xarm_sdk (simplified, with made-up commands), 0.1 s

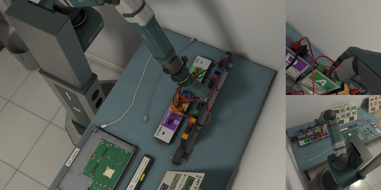R 33 -629 173, -3 -13 -99, -4 -99 13, 0, tips 16 42 123, 16 59 124, 7 45 63. Base. Camera -562 -787 1431, 36 28 -89, 49 -87 -7
arm.set_servo_cartesian([32.6, -629.2, 173.4, 172.7, 1.2, -2.6])
arm.set_gripper_position(0)
arm.move_thumb(15.7, 42.0, 123.5)
arm.move_index(15.9, 58.9, 124.1)
arm.move_middle(6.6, 44.6, 62.9)
base.move(0.0, 0.0, 0.0)

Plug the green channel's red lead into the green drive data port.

arm.set_servo_cartesian([33.1, -630.4, 171.3, 172.8, 2.2, -1.6])
arm.move_thumb(19.4, 61.4, 115.2)
arm.move_index(19.7, 39.9, 116.4)
arm.move_middle(6.6, 44.7, 62.9)
